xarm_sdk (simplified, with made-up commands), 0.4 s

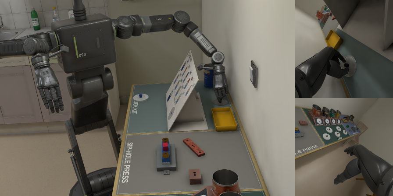R 537 -282 335, 0 1 -100, 100 0 0, 96, tips 15 -12 123, 21 106 124, 4 106 125, -13 107 122, -28 104 102. L 354 603 20, 13 15 -98, -76 65 0, 10, tips 15 -30 124, 15 -65 125, 6 -43 74, -10 -40 66, -22 -39 60. Base. Camera 1829 -467 925, -83 36 -43, 43 90 -8
right.set_servo_cartesian([537.4, -282.0, 334.9, 179.9, -0.4, 90.0])
right.set_gripper_position(850)
right.move_thumb(15.0, -12.0, 123.1)
right.move_index(21.1, 105.6, 124.2)
right.move_middle(4.0, 106.3, 125.3)
right.move_ring(-12.5, 106.7, 121.6)
right.move_little(-28.1, 104.4, 102.2)
left.set_servo_cartesian([354.0, 602.7, 19.8, -180.0, 11.4, -130.3])
left.set_gripper_position(85)
left.move_thumb(15.1, -29.8, 124.0)
left.move_index(15.5, -65.4, 125.0)
left.move_middle(6.2, -43.5, 74.2)
left.move_ring(-9.9, -40.4, 66.1)
left.move_little(-21.7, -39.0, 59.8)
base.move(0.0, 0.0, 0.0)

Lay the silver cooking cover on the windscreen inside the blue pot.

right.set_servo_cartesian([537.3, -281.9, 334.9, 179.9, -0.4, 90.0])
left.set_servo_cartesian([354.0, 602.7, 19.8, -180.0, 11.5, -130.3])
left.set_gripper_position(23)
left.move_thumb(15.2, -34.6, 124.0)
left.move_index(15.5, -60.1, 125.1)
left.move_middle(6.1, -43.5, 74.8)
left.move_ring(-9.9, -40.4, 66.7)
left.move_little(-21.5, -39.0, 59.9)
base.move(-0.1, 0.0, 0.0)
